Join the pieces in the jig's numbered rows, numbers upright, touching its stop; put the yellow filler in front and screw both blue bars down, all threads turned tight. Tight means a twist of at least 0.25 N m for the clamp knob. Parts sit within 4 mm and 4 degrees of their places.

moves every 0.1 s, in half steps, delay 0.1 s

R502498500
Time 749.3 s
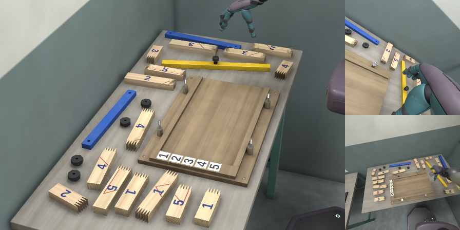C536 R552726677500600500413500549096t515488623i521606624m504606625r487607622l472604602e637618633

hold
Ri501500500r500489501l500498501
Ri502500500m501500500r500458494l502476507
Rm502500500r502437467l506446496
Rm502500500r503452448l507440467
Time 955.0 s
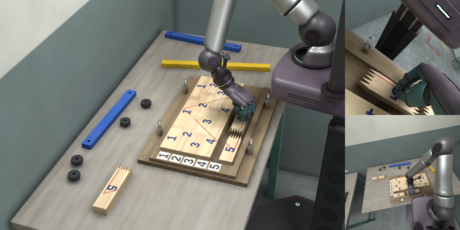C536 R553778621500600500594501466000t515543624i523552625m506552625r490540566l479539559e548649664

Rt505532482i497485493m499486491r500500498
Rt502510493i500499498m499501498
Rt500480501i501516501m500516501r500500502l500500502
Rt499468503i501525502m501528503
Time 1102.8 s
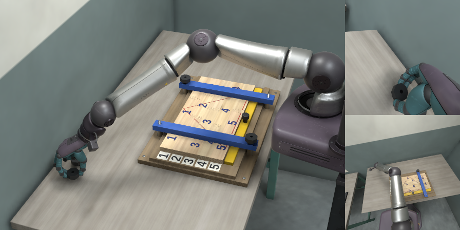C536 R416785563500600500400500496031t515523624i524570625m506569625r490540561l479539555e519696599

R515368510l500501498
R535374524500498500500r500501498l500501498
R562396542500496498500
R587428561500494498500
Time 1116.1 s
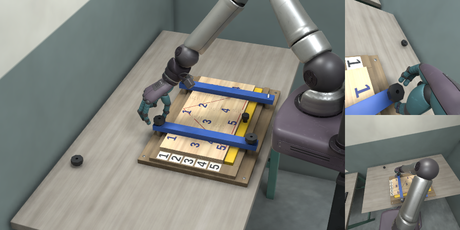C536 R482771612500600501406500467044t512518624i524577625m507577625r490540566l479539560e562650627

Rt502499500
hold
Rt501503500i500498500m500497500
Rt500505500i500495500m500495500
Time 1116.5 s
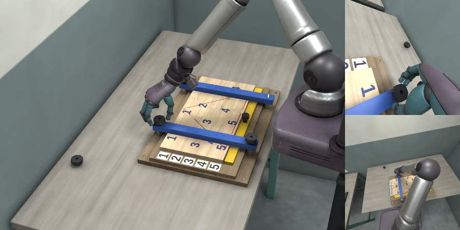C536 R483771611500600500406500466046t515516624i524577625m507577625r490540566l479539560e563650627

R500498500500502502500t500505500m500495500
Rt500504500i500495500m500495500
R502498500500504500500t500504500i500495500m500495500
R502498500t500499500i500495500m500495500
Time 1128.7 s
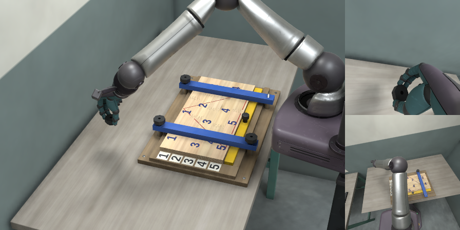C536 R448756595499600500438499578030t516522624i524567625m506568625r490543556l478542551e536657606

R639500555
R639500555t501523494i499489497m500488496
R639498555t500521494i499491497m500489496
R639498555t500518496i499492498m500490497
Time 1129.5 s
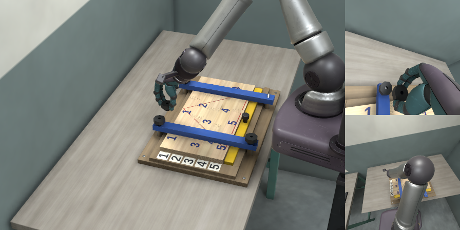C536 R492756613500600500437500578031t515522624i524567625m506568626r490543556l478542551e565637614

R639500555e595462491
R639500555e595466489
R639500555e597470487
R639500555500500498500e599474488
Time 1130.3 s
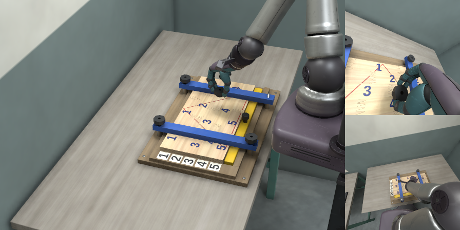C536 R536757631500600500437500577031t515522624i524567625m506568626r490543556l478542551e597627611

R637498553500498500500e625502478
R639500555e630510470
R637500555t501520495e631516465
R624502548t501522494i498491497m500488495
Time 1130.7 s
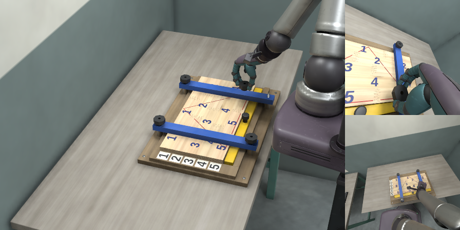C536 R558756640500600500436500577031t515522624i524567625m506568626r490543556l478542551e617627608

R607506542t501525493i498489497m500487495
R574522530t501518495i499493498m500490496
R544538517
R519548509
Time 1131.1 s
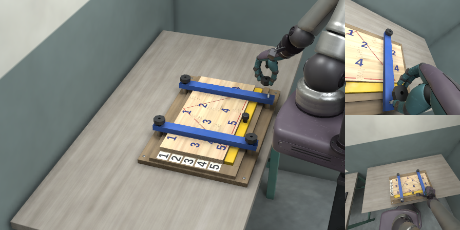C536 R576757647500600500436500577031t515522624i524567625m507568625r490543556l478542551e635631604

R508546503t501518496
R502532500
R500518498
hold
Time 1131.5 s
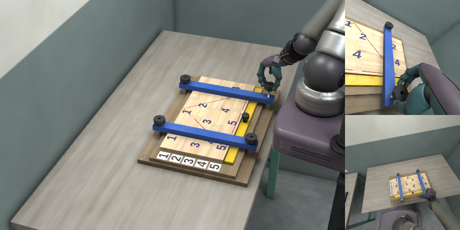C536 R579765649500600500436500577031t515522624i524567625m507568625r490543556l478542551e639637611

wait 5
R498500498
hold
hold
hold
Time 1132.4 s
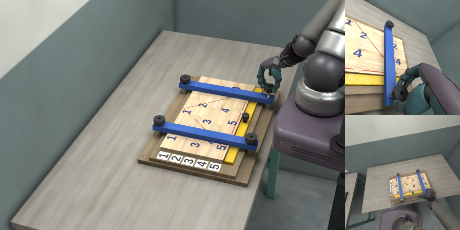C536 R578766648500600500436500577031t515522624i524567625m507568625r490543556l478542551e639638612

R498502498
R498504498
R498508498
R498508500
R498508500
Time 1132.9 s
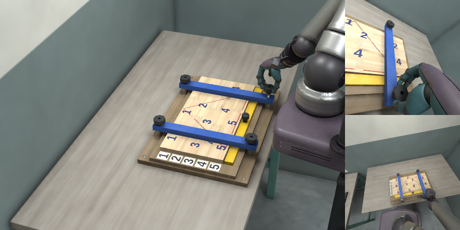C536 R578766648500600500436500577031t515522624i524567625m507568625r490543556l478542551e639638613

R498508500
R500510500
R500510498
R500510498t501520495i498492498m499490496
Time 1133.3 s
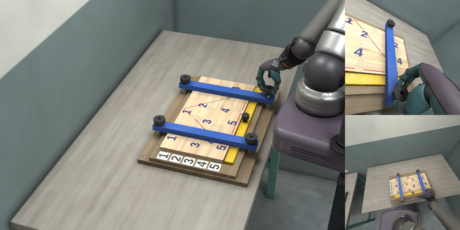C536 R578768648500600500436500577031t515522624i524567625m507568625r490543556l478542551e639640615

Rt501519496i498493499m499490497
hold
Ri499493498
R500498500
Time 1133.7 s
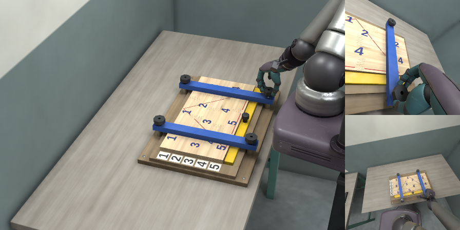C536 R578769648500600500436500577031t515522624i523568626m506568625r490543556l478542551e640641616

hold
R498500500500512500500
R498502500500532500500
R496504499500566500500e436492534
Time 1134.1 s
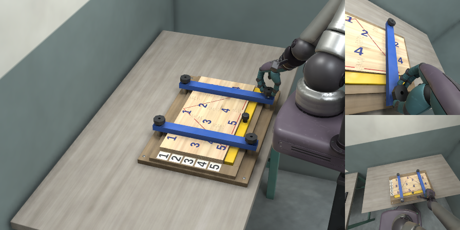C536 R578769648500600500437500577031t515522624i524567625m506568625r490543556l478542551e639641616

R498504502500604500500t501520495i499492498m500489496
R500504502500632500500t501523494i499492498m500488496e382504564
R502504500500646498500t502526493i499491498m500488495
R502502500500650498500t504528492m500487495e386524565
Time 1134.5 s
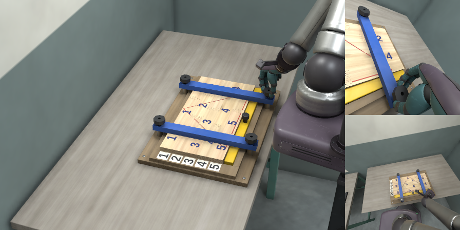C536 R578770649499600500479500598030t513521624i524565625m506567625r490543556l478542551e627640623

R500502498498654498500
R500502498498656498500t505527493e424542555
R499502496498658498500
R497502495498648498500e466548545
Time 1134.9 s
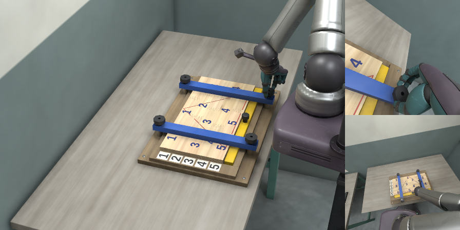C536 R579770649499600501559500581030t513521624i524565625m506567625r490543556l478542551e611644632

R497502495498626500500
R495502495498594500500
R494502497498556502500i498490497m500484494
R494502497
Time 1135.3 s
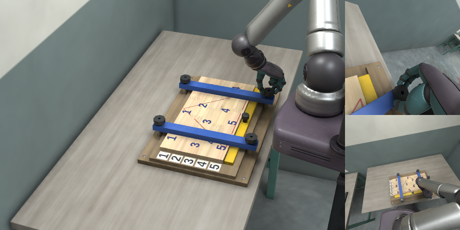C536 R579770649500600501598500520030t514523624i524567625m506569626r490543556l478542551e607650637

hold
hold
hold
R500506498t501513497i499493498m500491497
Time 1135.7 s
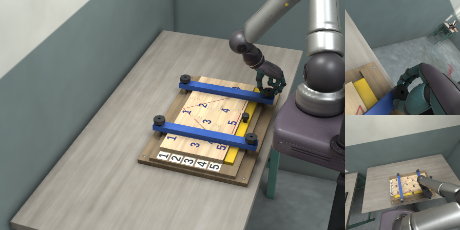C536 R579770649500600500600500509030t515524624i524568625m506569626r490543556l478542551e607651638

R506510501t500501500i500499500m500499500
R518510517500492500500t500498500i500502500m500502500
R529510535500484500500t500497500i500504500m500504500
R548504542500476500500t500494500i500510500m500509500r500499502l500499501
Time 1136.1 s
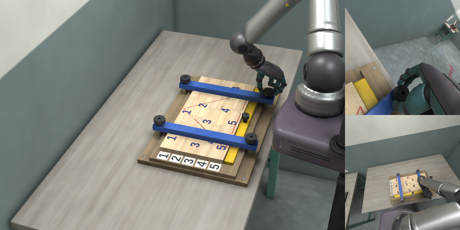C536 R580771650500600500599500511035t515519625i524569625m506571626r490543556l478542551e607651638

R561500534502472500500t501497499i500508500m500506500r500498504l500498504
R567500511502472500500r500497505l501497504e546480477
R563500488500472500500t499506499r500499506l501499505
R540500464500472500500t496508500
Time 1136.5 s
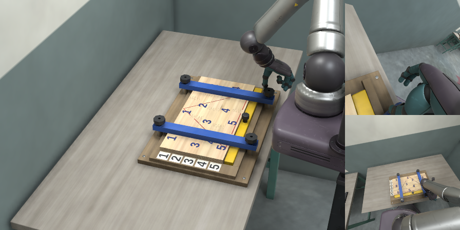C536 R588771655500600500597500525053t521510624i524577625m506577626r490540560l478539555e612649636

R515500446498470500500t491507500r500500504l500501503
R476502446500468500500t489502500l500500502
R448502459500468500500t488495500r500500502
R431502489500468500500t493490501
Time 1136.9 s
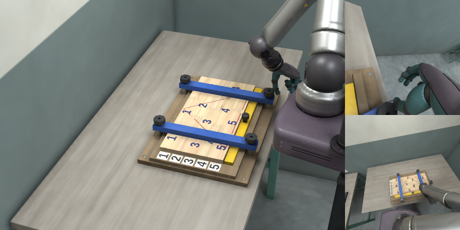C536 R591771649500600500592500539036t514527623i524578625m506577626r490540565l478539559e615646633

R431502515500470500500t499488501l501500501
R449502542500472500500t503489501e484512514
R470500558502472500500t507493501e501508508
R502500561500472500500t509498501e522502500
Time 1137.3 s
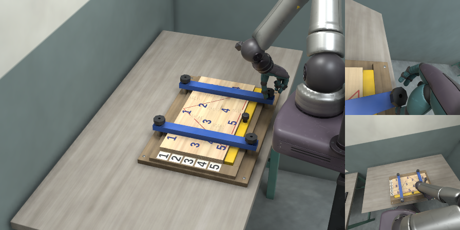C536 R581771650500600500584500554051t506511624i524578625m506577626r490541566l479539560e609647635

R527500557502472500500t509503501
R549500538500472500500t507507500
R558500517502472500500t504511500
R551500484500472500500t499512500
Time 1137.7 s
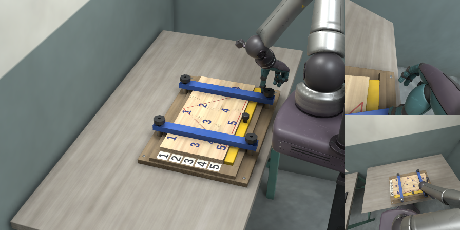C536 R584772659500600500575500566055t520508624i524578625m506577626r490541566l479539560e613647634

R535500457500470500500t495510500
R501500441500470500500t493504500
R471502441500470500500t491497500e489500502
R444502457500470500500t492491501
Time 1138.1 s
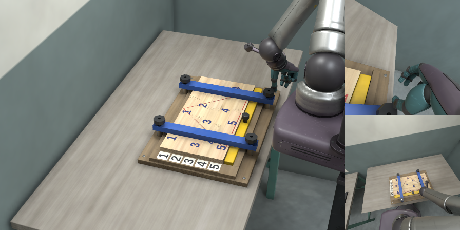C536 R589771655500600500564500577033t518529623i524578625m506577626r490541566l479539560e617643630

R431504479500470502500t496484502
R431502511500470500500t502482502
R441502539500470500500t509487501
R468500558500470500500t513495501
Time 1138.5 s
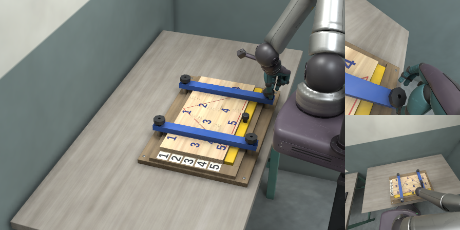C536 R580772651500600500551500586051t505511624i524578625m506577626r490541566l479539560e614644632

R498500564502472500500t512502501e527500494
R525498557502472502500t508507500e543494485
R544498540502472500500t504510500e552492478
R551498508500472500500t500508500e553488472
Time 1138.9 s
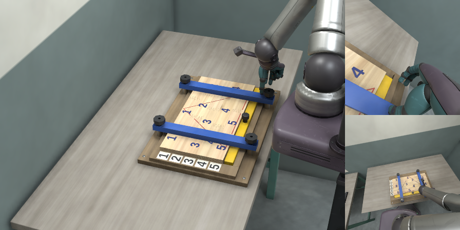C536 R579772661500600500537500593053t521510624i524578625m506577626r490541566l479539560e615645631

R548500477500472500500t496507500e549488472
R526502450500470500500t494503500e536492479
R499502433500470500500t492498500e520498491
R468504434500470500500t491492501
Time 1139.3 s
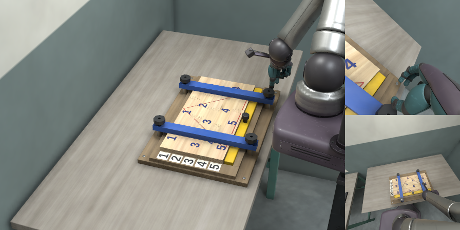C536 R586771659500600500522500597035t520528623i524578625m506577626r490541566l479539560e623642627

R444504446500470502500t495485502
R433504477500470502500t501482502
R430502507500470502500t509485502
R445500540500470500500t513494501
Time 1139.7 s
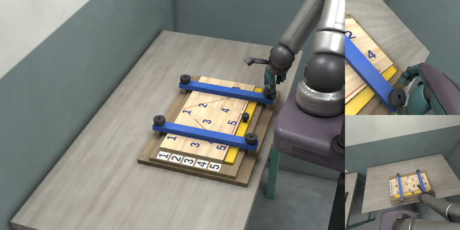C536 R579772652500600500506500600052t504511623i524578625m506577626r490541566l479539560e622643628

R466498557500472500500t513502501
R494498562500472500500t509508501e521500493
R520498554502472500500t504511500
R542500529502472500500t499511500
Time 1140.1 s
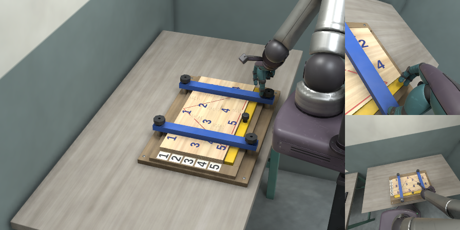C536 R573772660500600500490500600054t521509625i524578625m506577626r490541566l479539560e620643629

R553500500500470500500t496508500
R546500467500470500500t494504500
R528500442500470500500t492499500
R499502429500470502500t492493500
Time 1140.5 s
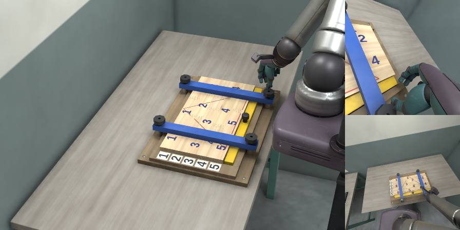C536 R580772661501600500475500597036t519526623i524578625m506577626r490541566l479539560e629642625

R473502431500470502500t496487501
R447502449500470502500t501485502e502514512
R433502473500470502500t509487502e482512521
R432500505500472500500t513495502e474510524
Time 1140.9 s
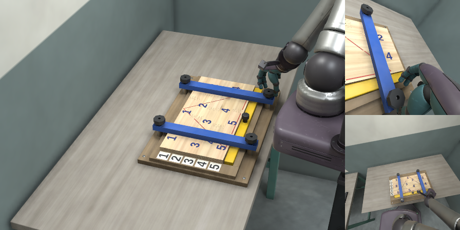C536 R577772652500600500460500592052t503511623i524578625m506577626r490541566l479539560e633643623

R442500535500472500500t514504501
R465500553500472500500t510510501
R491500557500472500500t504514500
R523500546500472500500t499514500
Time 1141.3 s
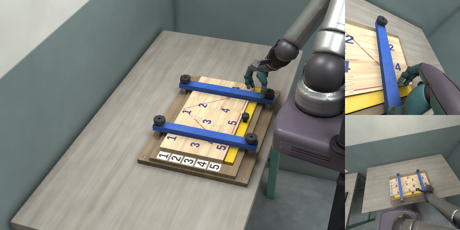C536 R568772656500600500446500584053t522509625i524578625m506577626r490541566l479539560e629644626

R547500524500472500500t497508499
R560500492500470502500t495503500
R559500461502470500500t494498500
R541498432500470500500t492492501
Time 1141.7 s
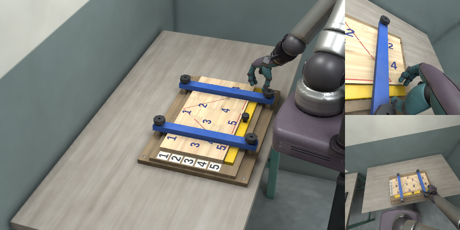C536 R574772660500600500434500575035t520527623i524578625m506577626r490541566l479539560e636645623

R518496414500472502500t495486501
R502496423500480502500t499483502
R494496452500488502500t505488501
Rt505494500
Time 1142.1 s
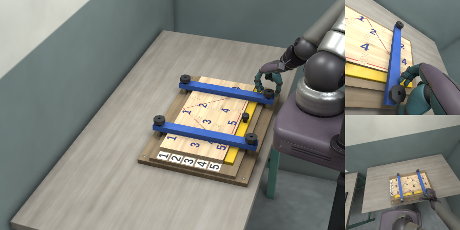C536 R578771649500600500424500565048t512515624i524578625m506577626r490541566l479539560e647646617

R499498496t503501500
Rt501505500
hold
Rt500506500i500495500m501494500
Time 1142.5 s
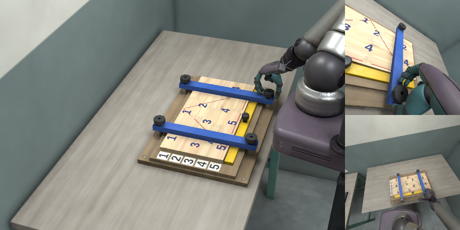C536 R578771648500600500423500564048t515515624i524578625m506577626r490541566l479539560e647646616

R500498498500502500500t500505500
R500498498500504500500t500505500i500495500m500494500
Rt500504500i500495500m500494500
R498500498500504500500t500504500i500495500m500494500
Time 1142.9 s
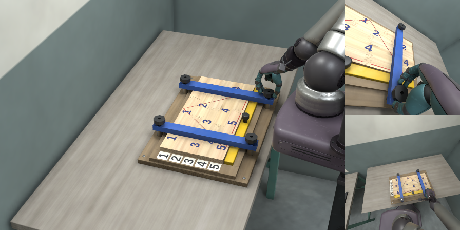C536 R578771648500600500424500565036t515520625i524572625m506571626r490541566l479539560e647646615

Rt500499500i500495500m500497500
R498500498500504500500i500495500m500500499
Ri500495500m500500499
R500500498500508500500t500503499i499499499m500497499
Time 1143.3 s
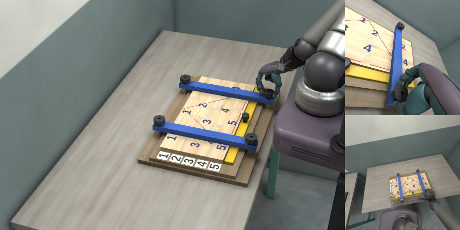C536 R578771648500600500425500566034t515519625i524566626m507569626r490541566l479539560e647646616

R500500500500516500500t501517497i498493498m499491498r500500498l500500499
R500498500500530500500t502527493i498488496m499486495r500500497l500500497
R500498500500546500500t503529491i498486495m499484494e465488517
R500498500500554498500t504532489i498485495m499483493r500500497l501500497
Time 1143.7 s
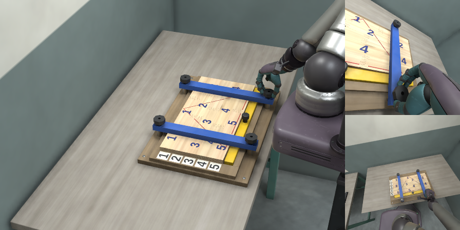C536 R578771648499600500432500574029t513522624i524565625m506568626r490541564l479539558e645645617

R502498500500552498500t507536487i497484494m499481491r500500497
R502498500500538498500t508539484i497482493m499479490l500500498
R504498501500522500500r500500497l500500498
Rl500500498
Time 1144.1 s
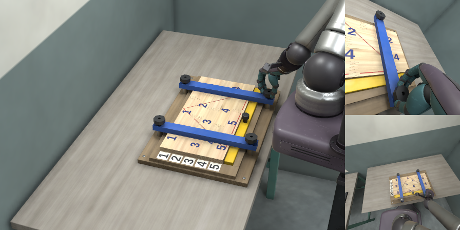C536 R578771648500600500454500589028t512523624i524564625m505568625r491540560l479539554e638643620

Rm500478490r499501497l500501498
hold
hold
R502498500500516500500t509538485r500501498l500501499e489500508
R502498500500532500500
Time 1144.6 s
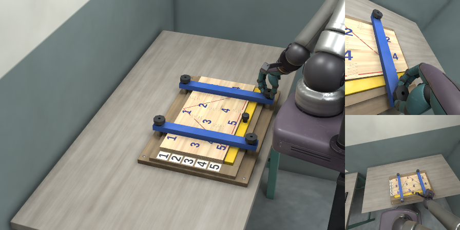C536 R578771648500600500455500589028t512523624i524564625m506568625r490541558l478540552e638644621

R502498500500542500500
R502498500500540498500e468502521
R502498498500530498500
hold
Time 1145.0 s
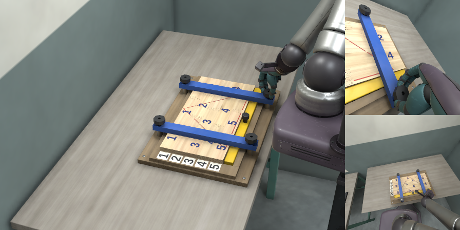C536 R578771648500600500472500596028t512523624i524564625m506568625r490542556l478541552e634644624

hold
hold
Rt511538485r500501500l500501499
hold
